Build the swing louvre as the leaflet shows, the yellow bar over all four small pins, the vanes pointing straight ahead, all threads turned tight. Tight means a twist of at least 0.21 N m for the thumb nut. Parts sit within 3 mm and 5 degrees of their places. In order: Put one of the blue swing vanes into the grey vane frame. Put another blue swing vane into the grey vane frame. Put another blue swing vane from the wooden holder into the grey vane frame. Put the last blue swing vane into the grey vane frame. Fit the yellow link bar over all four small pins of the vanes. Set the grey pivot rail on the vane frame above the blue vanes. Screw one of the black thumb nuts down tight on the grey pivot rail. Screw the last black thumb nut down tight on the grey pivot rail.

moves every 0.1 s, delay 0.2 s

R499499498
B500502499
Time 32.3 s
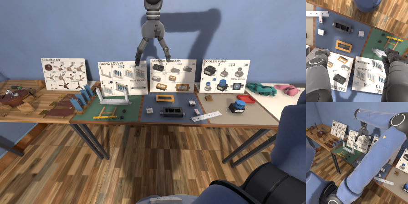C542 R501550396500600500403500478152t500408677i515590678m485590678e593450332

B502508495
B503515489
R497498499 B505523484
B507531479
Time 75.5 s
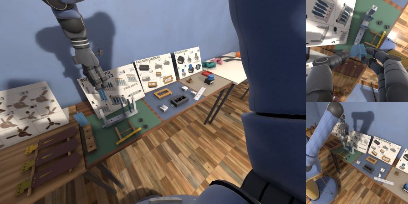C542 R430572365498600499579501439036t500470676i515533679m485523676e536453340

R510540508501519500500e505526525
R505547503500518500500e498531526
R501550500500518500500
R499548498501517500500
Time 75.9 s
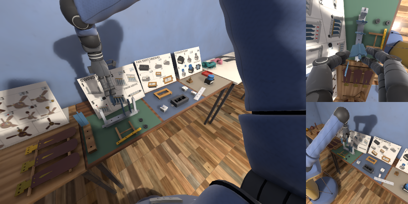C542 R436587370498600500559501419036t500470676i515533679m485524676e542462349

R499541498501515500500
R499529498500511500500
R500517498500506500500
R500507498501503500500
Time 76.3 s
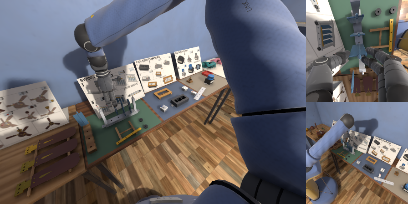C542 R437606370499600500538501408036t500470676i515533679m485524676e539475359

hold
hold
hold
hold
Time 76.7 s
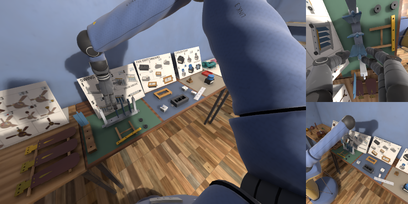C542 R437610370498600501534501406036t500470676i515533679m485524676e539478361

hold
R499499499
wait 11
R499501497
R499502496
R499502497
R499501498
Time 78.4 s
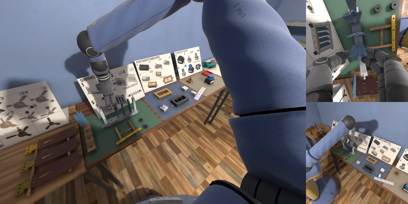C542 R437610369498600501534501406036t500470676i515533679m485524676e539478361

R499502499e498501500
R499503499
R499503499
R500503499
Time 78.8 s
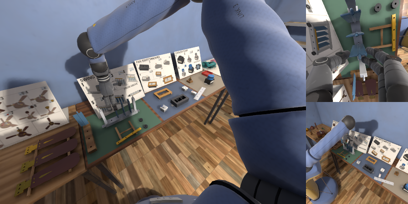C542 R436611369499600501534501406036t500470676i515533679m485524676e538479361

R500502499
hold
Ri500487497m500499500
hold
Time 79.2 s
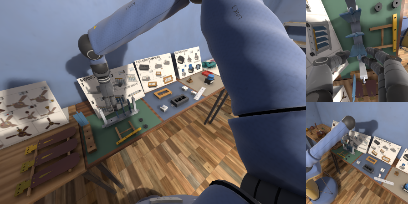C542 R437613369498600501534501406036t500469676i515533679m485524676e538479362

hold
R499502499500499500500
R498505499500498499500
R498507499
R499507499
R500504499
hold
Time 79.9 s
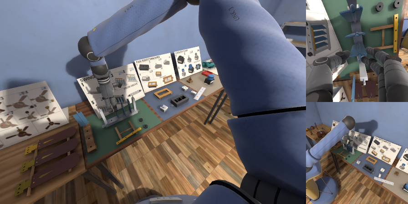C542 R436615369499600500536501407036t500469676i515533679m485523676e536480362

hold
Rt500505499i500490498
Rt500502500i500497499
Rt500499500i500501500m500501500
Rt500498500i500502500m500502500
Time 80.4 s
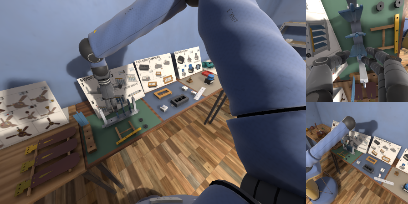C542 R436616369499600501536501407037t500469677i515534679m485523676e536481363

Rt500496500i500503500m500504500
Rt500496500i500504500m500505500
R499499498t500493500i500506500m500512501
Ri500502500m500511501
hold
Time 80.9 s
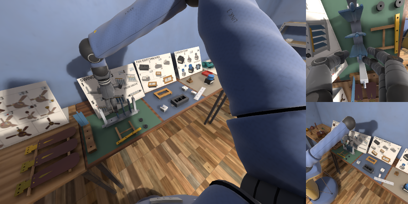C542 R436616369499600501536501407045t500465677i515538679m485528676e536481363

Rm500504501
Ri500499500m500502501
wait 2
R499489499t500497500i500502500m500503500
R499478499
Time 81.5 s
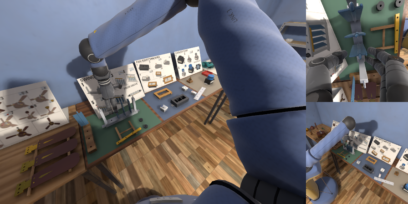C542 R436616369499600501536501407056t500460677i515539679m485538678e536481363

R500470499t500497500m500503500
R500467499500498500500e505482489
R497462498499487500500e502476484
R493460497500475499500
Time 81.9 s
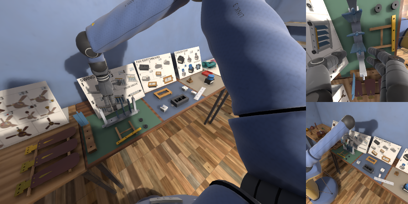C542 R436609369499600501536501407060t500458676i515541679m485541678e538477361

R488464496500469499500
R483469494500467500500
R476477492500466500500e479482480
R470484489500465500500e470485479
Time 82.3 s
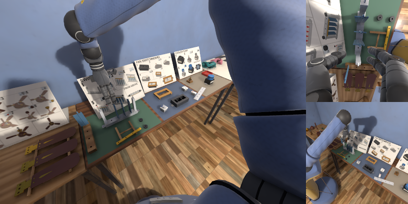C542 R434594368499600500562501422061t500457676i515541678m485541678e537466352

R463491487500465500500e463490480
R458497485500466500500
R454502484500466500500
R452504483500466500500
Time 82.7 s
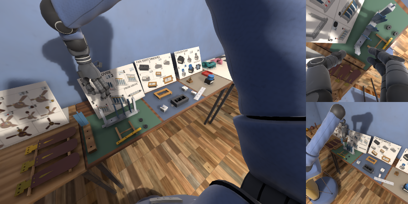C542 R422586364500600500593500462061t500457676i515541678m485541678e525459343

R452505483500466501500
R453506483500465501500
R459511485500466501500
R465516487501466501500
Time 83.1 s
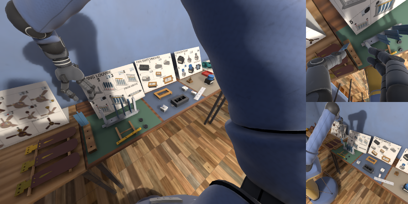C542 R402588358501600499599499512061t500457676i515541678m485541678e506459334

R476522492501469501500e474515497
R486525494500473501500e485521511
R495522498500481501500e494520517
R499515499500488501500e498514513
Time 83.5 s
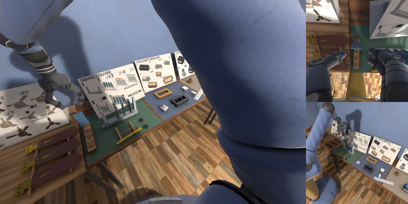C542 R388595353501600500582499558061t500457676i515541678m485541678e490463327

R500506498
R501501497500498501500
hold
hold
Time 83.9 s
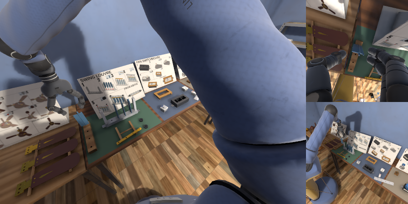C542 R386602352501600500568500573061t500457676i515541678m485541678e488468331

R500499500
hold
hold
hold
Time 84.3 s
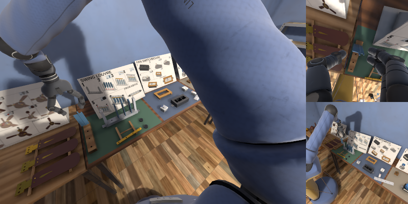C542 R386602352500600500568500573061t500457676i515541678m485541678e489468332

hold
hold
R501499499
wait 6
R501507499
R501516499500501500500
R501525499e496524518
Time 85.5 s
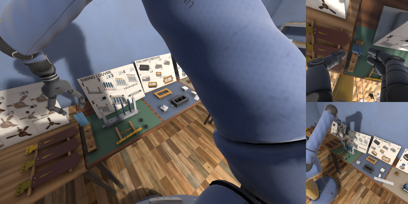C542 R386602352500600500568500573061t500457676i515541678m485541678e489468332

R501527500e497527522
R501522500e496521515
R501513499501500500500e496511507
R501505498
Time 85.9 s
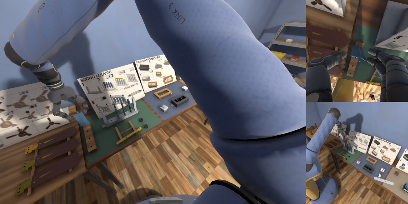C542 R386613353500600499569500573061t500457676i515541678m485541678e488476338

hold
hold
hold
Rt500504500i500495500m500496500
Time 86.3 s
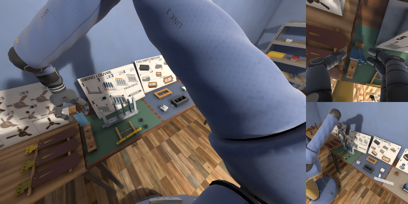C542 R387615353500600500569500573061t500457676i515541678m485541678e487478339

R500499499t500512500i500487500m500488500
Rt500512500m500488500
Rt500502500i500498500m500498500
Rt500508498i500494498m500494498
Rt500515495i500489496m500488496
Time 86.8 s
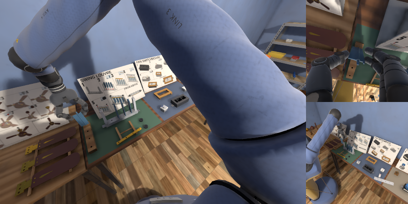C542 R387615353500600500569500573042t500467677i515530679m485533679e487478339

Rt500519494i500485496m500484496
Rt500516495i500490497
Rt500514496i500494499m500481496
Rt500511497i500499500m500483496
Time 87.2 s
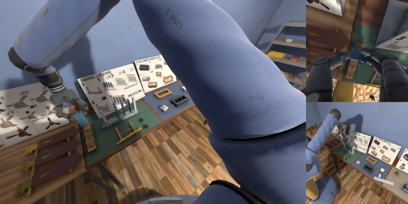C542 R387615353500600500569500573033t500471675i515519675m485534678e487478339

Rt500509498i500501501m500484497
R500498499t500507499i500503502m500485497
R500492499t500506499i500504501m500486497
R500484499500501500500t500506499i500504501m500488497
R501476499500503500500t500505499i500504501
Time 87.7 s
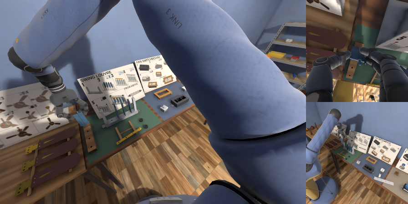C542 R387615353500600500569500573032t500471676i515517675m485535679e487478339

R501470499500506500500m500490498
R500459499500511500500t500505499
R500449500500516500500m500489497
R500445499500517500500i500501500
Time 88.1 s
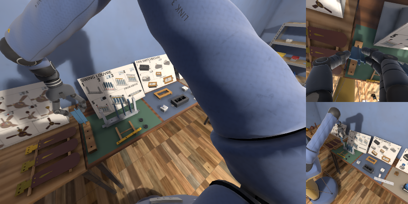C542 R387607352500600500572500569035t500470676i515522676m485534678e489474337

R501445499500518500500m500489498
R505448501500519499500m500490498
R511454503499519499500
R518462504499518499500
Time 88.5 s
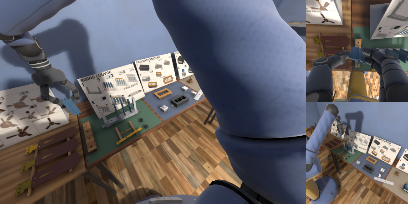C542 R387585353499600501587500550036t500469677i515523677m485533678e495465333

R526469507500518500500
R535479509500519500500
R542486511500519499500
R548493512500518499500
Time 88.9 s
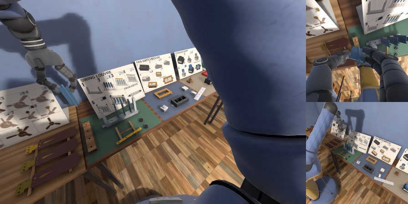C542 R394568355499600500597500524036t500469677i515523677m485533678e504459333

R548499513500518499500
R546507512500519499500e540504519
R539514510500519499500e534509519
R531523507500518499500e526515521
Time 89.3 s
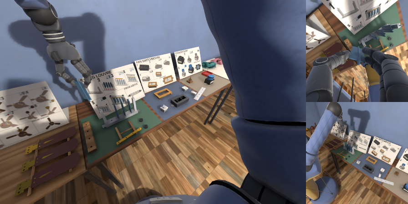C542 R413565360499600500600501497036t500469677i515523677m485533678e522457340

R523531506500518499500e518521523
R514539504500518499500e509526524
R508546501500519500500e502530525
R503551499500518500500e497533525
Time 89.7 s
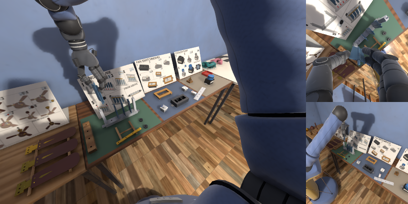C542 R427574364499600500595501470036t500469677i515523677m485533678e535462349

R501552498500518500500e494535525
R499548498500516500500
R499540498500514500500
R499528498500510500500
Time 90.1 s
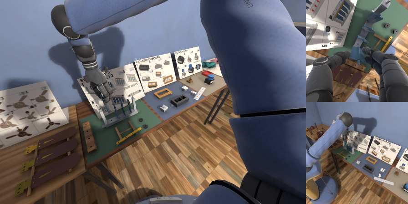C542 R429595365500600500584500445036t500469677i515523677m485533678e535475359

R499516498501506500500
R499506499
R499501499
hold
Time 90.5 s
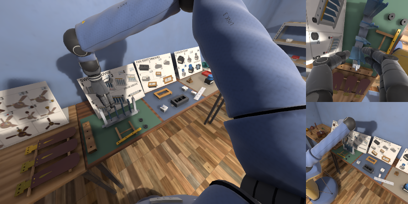C542 R429609365500600500574500433036t500469677i515523677m485533678e532485364

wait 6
R499499498
hold
hold
R499499499
hold
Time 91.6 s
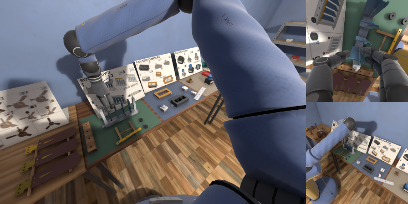C542 R429609365500600500574500433036t500469677i515523677m485533678e532485364

hold
hold
hold
hold
R499499499
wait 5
R500501497
R500503497
R500502497
hold
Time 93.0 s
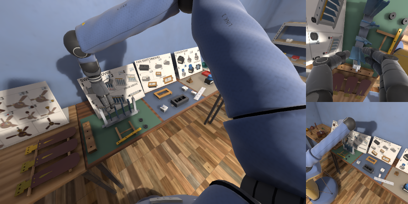C542 R429610365500600500574500433036t500469677i515523677m485533678e532485364

R499501498
R499503499
R499504499
R499503499
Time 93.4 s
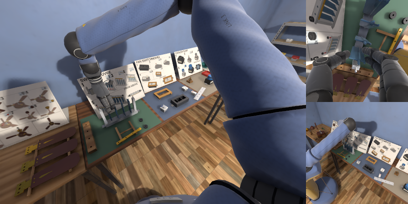C542 R429611364500600500574500433036t500469677i515523677m485533678e532486365

hold
R500500499
hold
hold
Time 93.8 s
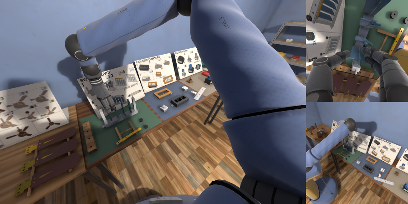C542 R429613364500600500574500433036t500469677i515523677m485533678e532487365

R500501498501501501500
R501504497
R501507497501501501500
R500507498
